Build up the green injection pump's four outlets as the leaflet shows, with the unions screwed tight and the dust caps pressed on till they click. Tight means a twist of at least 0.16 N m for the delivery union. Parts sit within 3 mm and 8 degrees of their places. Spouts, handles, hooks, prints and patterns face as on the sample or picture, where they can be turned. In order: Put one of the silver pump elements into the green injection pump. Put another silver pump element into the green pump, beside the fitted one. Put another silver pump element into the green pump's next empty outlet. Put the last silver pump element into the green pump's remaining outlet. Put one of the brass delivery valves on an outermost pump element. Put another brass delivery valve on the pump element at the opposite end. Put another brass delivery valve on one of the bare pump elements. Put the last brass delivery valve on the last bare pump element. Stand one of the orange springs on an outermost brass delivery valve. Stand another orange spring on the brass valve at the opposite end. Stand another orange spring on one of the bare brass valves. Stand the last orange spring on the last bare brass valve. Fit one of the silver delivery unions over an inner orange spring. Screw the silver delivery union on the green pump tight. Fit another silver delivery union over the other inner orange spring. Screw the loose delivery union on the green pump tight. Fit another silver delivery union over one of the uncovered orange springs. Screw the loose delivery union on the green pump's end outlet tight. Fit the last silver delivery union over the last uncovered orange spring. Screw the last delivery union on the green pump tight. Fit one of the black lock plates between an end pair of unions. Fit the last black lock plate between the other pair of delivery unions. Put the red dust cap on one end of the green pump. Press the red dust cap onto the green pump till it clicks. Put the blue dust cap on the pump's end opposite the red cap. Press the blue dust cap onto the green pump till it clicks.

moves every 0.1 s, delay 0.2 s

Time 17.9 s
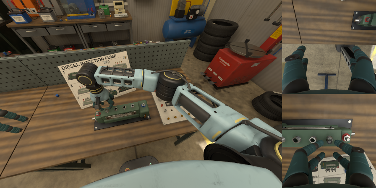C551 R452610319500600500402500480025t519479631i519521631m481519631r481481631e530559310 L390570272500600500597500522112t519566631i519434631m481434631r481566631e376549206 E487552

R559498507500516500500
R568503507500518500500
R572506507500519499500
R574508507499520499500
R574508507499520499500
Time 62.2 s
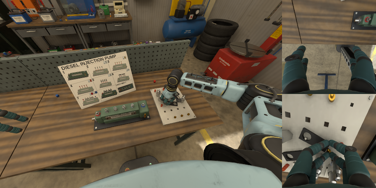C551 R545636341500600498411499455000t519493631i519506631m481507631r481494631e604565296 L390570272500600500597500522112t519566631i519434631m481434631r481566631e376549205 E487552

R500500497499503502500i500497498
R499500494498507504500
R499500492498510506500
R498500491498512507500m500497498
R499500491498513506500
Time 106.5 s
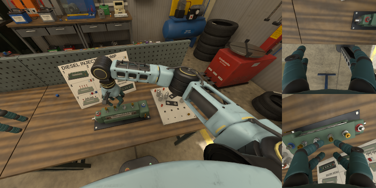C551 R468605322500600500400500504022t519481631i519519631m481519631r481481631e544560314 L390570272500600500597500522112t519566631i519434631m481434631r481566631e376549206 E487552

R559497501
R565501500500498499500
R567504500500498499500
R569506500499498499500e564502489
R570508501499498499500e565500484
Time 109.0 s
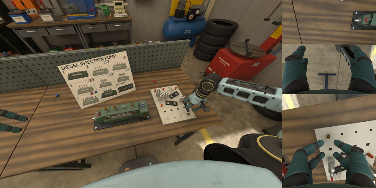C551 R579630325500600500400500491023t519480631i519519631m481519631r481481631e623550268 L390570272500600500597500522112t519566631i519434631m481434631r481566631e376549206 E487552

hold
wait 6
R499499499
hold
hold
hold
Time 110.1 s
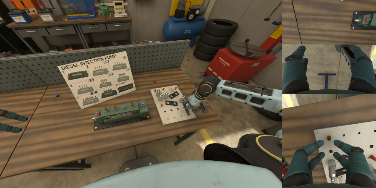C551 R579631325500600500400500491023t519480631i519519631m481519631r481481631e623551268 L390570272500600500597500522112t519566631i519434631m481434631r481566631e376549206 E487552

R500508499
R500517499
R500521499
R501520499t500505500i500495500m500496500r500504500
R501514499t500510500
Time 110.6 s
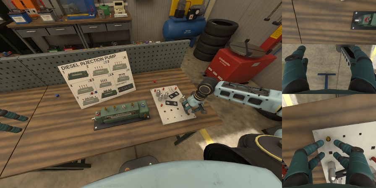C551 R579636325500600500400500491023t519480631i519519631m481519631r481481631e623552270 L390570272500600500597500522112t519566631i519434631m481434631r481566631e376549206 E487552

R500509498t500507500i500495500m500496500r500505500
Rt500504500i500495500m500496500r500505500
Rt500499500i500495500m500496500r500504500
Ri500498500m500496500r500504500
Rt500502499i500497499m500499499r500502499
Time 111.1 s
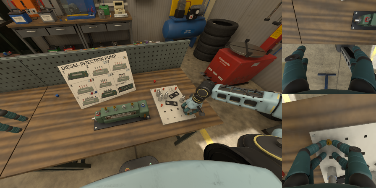C551 R579639325500600500400500491011t519487631i519514631m481514631r481487631e623553271 L390570272500600500597500522112t519566631i519434631m481434631r481566631e376549206 E487552

Rt500507498i500493497m500494498r500506497
Rt500511496i500488495m500490495r500511495
Rt500511496i500486494m500489495r500511495
R501500499
R500492499
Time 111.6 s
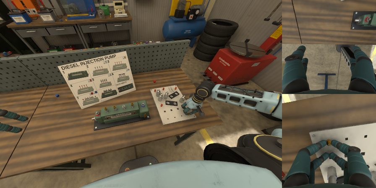C551 R579639325500600500400500491008t519488630i519512631m481507628r481494628e622553271 L390570272500600500597500522112t519566631i519434631m481434631r481566631e376549206 E487552

R499481499
R495467500
R488458499
R477455499
R466456499
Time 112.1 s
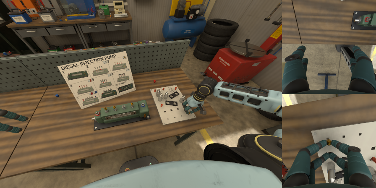C551 R577631325500600500400500491008t518488630i519512631m481507628r481494628e623551269 L390570272500600500597500522112t519566631i519434631m481434631r481566631e375549206 E487552

R455461499
R447466499
R441472499e480512542
R436477499e474514547
R434481499e466514551
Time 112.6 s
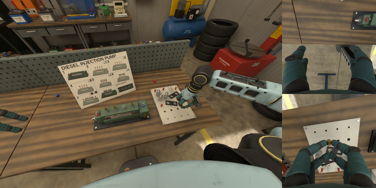C551 R559615325500600500400500491008t518488630i519512631m481507628r481494628e619554278 L390570272500600500597500522112t519566631i519434631m481434631r481566631e376549206 E487552

R432484499e459515552
R431486499e455512550
R431487499e450510547
R431487499
R431487498
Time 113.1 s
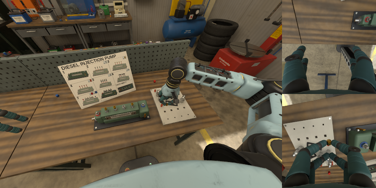C551 R531608325501600500400501491008t518488630i519512631m481507628r481494628e602559299 L390570272500600500597500522112t519566631i519434631m481434631r481566631e376549206 E487552

R432487498
R433487498
R435488499
R437490499
R440492499
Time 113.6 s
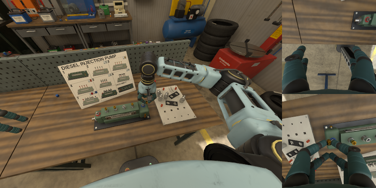C551 R503603325501600500400501491008t518488630i519512631m481507628r481494628e577561313 L390570272500600500597500522112t519566631i519434631m481434631r481566631e376549205 E487552

R444494499
R452497499
R460500499
R472505500
R483510500
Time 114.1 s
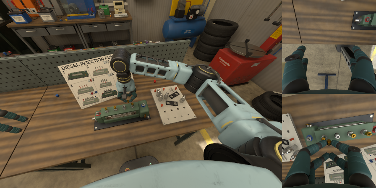C551 R480601324501600500400501491008t518488630i519512631m481507628r481494628e555560316 L390570272500600500597500522112t519566631i519434631m481434631r481566631e376549205 E487552

R492514500
R498515500e498505499
R501511499e500501500
R502506499
R501502499
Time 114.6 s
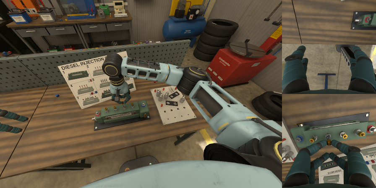C551 R475606325500600500400500491008t518488630i519512631m481507628r481494628e550561315 L390570272500600500597500522112t519566631i519434631m481434631r481566631e376549205 E487552

hold
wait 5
R503499499
hold
hold
hold
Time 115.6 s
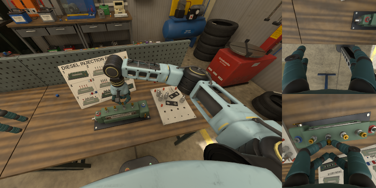C551 R475607325500600500400500491008t518488630i519512631m481507628r481494628e551561315 L390570272500600500597500522112t519566631i519434631m481434631r481566631e376549205 E487552

hold
R501505499
R501510499
R502512499
R502510499
R502508499
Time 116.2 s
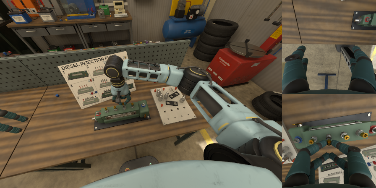C551 R475609325500600500400500491008t518488630i519512631m481507628r481494628e551562315 L390570272500600500597500522112t519566631i519434631m481434631r481566631e376549205 E487552

R501507499
R501505499
hold
hold
hold
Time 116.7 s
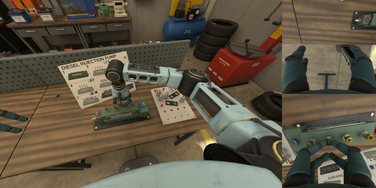C551 R475612325500600500400500491008t518488630i519512631m481507628r481494628e551563315 L390570272500600500597500522112t519566631i519434631m481434631r481566631e376549205 E487552

R502499499t500507497i500489496m500495498r500505498
Rt500502499i500496499m500498499r500502499
Rt500499500i500501500m500501500r500499500
R501499499t500497500i500503500m500503500r500497500
Rt500495500i500505500m500505500r500495500
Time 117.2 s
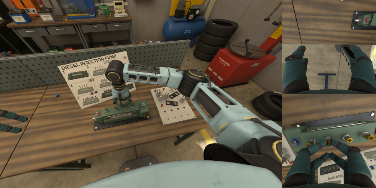C551 R476612324500600500400500491010t518487631i519513631m481507628r481494628e552563315 L390570272500600500597500522112t519566631i519434631m481434631r481566631e376549205 E487552

R501498499t500494500i500506500m500508502r500491502
R501491499m500508502r500490502
R502483500500499500500i500502500m500507502r500492502
R505479503500497500500
R509480507500494500500m500503501r500497501
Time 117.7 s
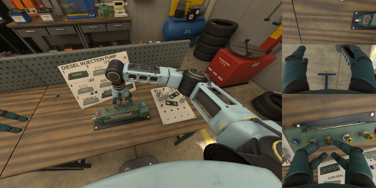C551 R475611324500600500400500491023t518481631i519519631m481515630r481485630e551562315 L390570272500600500597500522112t519566631i519434631m481434631r481566631e376549205 E487552

R517484515500489500500
R526487524500483500500
R534492532500477500500
R539496537500474500500
R541498539500472500500
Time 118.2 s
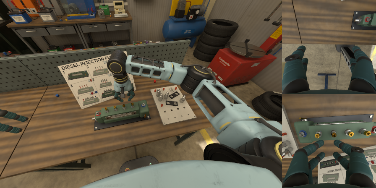C551 R481604330500600500403500477023t518480631i519520631m481519631r481481631e557559316 L390570272500600500597500522112t519566631i519434631m481434631r481566631e376549206 E487552

R542499540500471500500
R543499540501470500500
R544499540501470500500
R544499539501471500500
R544500538500471500500e517491498
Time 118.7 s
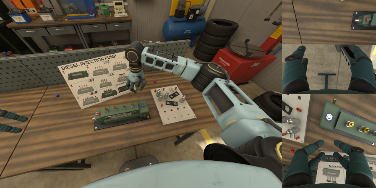C551 R498603347500600500420499440023t518480631i519520631m481519631r481481631e568558315 L390570272500600500597500522112t519566631i519434631m481434631r481566631e376549205 E487552

R542501536500472500500e515493497
R540502534501474500500
R535508529501477500500
R530516525501480500500
R524527519501484500500
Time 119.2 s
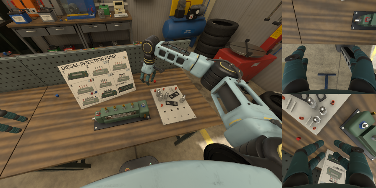C551 R514604363499600499450499414023t518480631i519520631m481519631r481481631e574556314 L390570272500600500597500522112t519566631i519434631m481434631r481566631e376549205 E487552

R519535515501488499500
R514540510501491499500
R510540507501494500500
R506539503
R504537501
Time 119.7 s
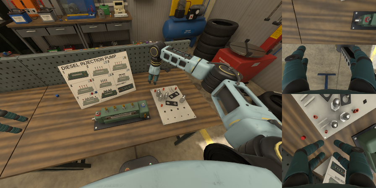C551 R523616370500600499468499405023t518480631i519520631m481519631r481481631e574561313 L390570272500600500597500522112t519566631i519434631m481434631r481566631e376549205 E487552

R502531500501499500500
R502524500
R501514499
hold
hold
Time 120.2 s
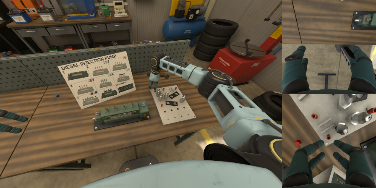C551 R524630371500600500470500404023t518480631i519520631m481519631r481481631e573566313 L390570272500600500597500522112t519566631i519434631m481434631r481566631e376549205 E487552

hold
hold
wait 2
R502507500
R502513500
R502517499
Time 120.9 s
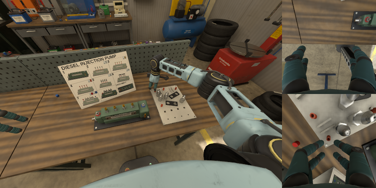C551 R524631371500600500470500405023t518480631i519520631m481519631r481481631e573566313 L390570272500600500597500522112t519566631i519434631m481434631r481566631e376549205 E487552

R501516499t500504500i500495500m500496500r500504500
R501512499
R501507499t500504500i500495500m500495500r500504500
Rt500504500i500495500m500495500r500504500
Rt500504500i500495500m500495500r500504500
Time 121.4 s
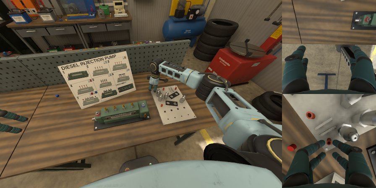C551 R524637371500600500470500405015t518484631i519515631m481515631r481484631e572569312 L390570272500600500597500522112t519566631i519434631m481434631r481566631e376549205 E487552

Rt500504500m500496500r500504500
R501500499t500501500i500498499m500499500r500501500
Rt500504498i500492496m500494497r500506497
Rt500507497i500487494m500489495r500510495
Rt500509496i500485493m500488494r500512494
R501498499i500486494m500491496r500509496
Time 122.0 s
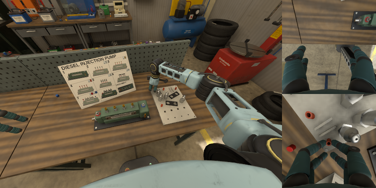C551 R524638371500600500470500405009t518487631i519512631m481509630r481490630e572569312 L390570272500600500597500522112t519566631i519434631m481434631r481566631e376549205 E487552

R501490499t500507497i500488496m500494498r500506498e500493503
R500480498t500504499i500493498m500499500r500501500
R497467496500502500500t500503499i500494498m500500501r500500501
R492459493500504500500
R484454488500507500500m500499500r500501500
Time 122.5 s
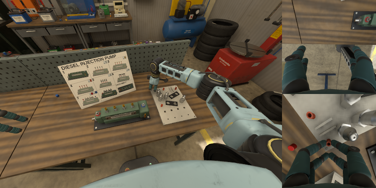C551 R524634371500600500470500405009t518487630i519512631m481506629r481493629e573566313 L390570272500600500597500522112t519566631i519434631m481434631r481566631e376549205 E487552

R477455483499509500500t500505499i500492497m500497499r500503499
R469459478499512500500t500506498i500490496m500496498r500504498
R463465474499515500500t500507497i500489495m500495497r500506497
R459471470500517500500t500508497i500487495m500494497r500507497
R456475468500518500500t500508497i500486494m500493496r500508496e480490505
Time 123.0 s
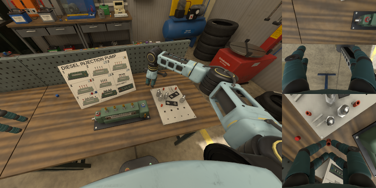C551 R515616366500600500459500409008t518487631i519512631m481506629r481493629e572560314 L390570272500600500597500522112t519566631i519434631m481434631r481566631e376549205 E487552

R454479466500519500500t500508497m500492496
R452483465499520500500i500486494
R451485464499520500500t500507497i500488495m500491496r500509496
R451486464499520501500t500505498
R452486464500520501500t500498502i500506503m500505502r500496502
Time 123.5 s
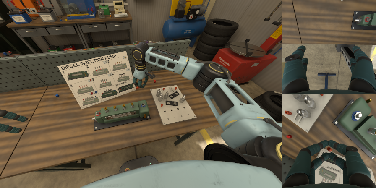C551 R496607352501600500436501423000t518492629i519504628m481505629r481494629e562558316 L390570272500600500597500522112t519566631i519434631m481434631r481566631e376549205 E487552

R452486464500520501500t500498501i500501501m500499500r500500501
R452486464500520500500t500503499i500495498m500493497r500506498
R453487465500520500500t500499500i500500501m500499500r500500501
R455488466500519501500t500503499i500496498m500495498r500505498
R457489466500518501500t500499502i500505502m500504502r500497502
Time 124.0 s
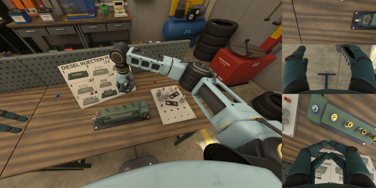C551 R476601338501600500417501445000t518491629i519505629m481506629r481493630e546556315 L390570272500600500597500522112t519566631i519434631m481434631r481566631e376549205 E487552

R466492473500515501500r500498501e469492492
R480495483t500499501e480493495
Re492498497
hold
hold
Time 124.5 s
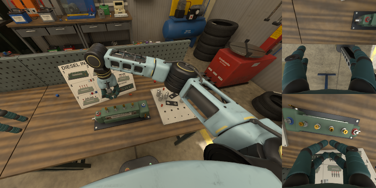C551 R461598327500600500407500464003t518490631i519509631m481509631r481491631e536554313 L390570272500600500597500522112t519566631i519434631m481434631r481566631e377549206 E487552

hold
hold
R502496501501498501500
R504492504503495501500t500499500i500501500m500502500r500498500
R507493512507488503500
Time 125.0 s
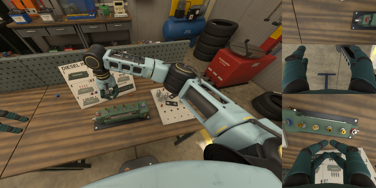C551 R461598327500600500407500464003t518490631i519510631m481509631r481491631e536555312 L390570272500600500597500522112t519566631i519434631m481434631r481566631e376549205 E487552

R510497519511481506500t500497500i500503500m500503500r500497500
R514504527515474509500t500498500m500502500
R518509533517468512500t500497500i500503500m500503500r500497500
R521514537517464515500
R523517539517463517500t500497500i500503500m500503500r500497500
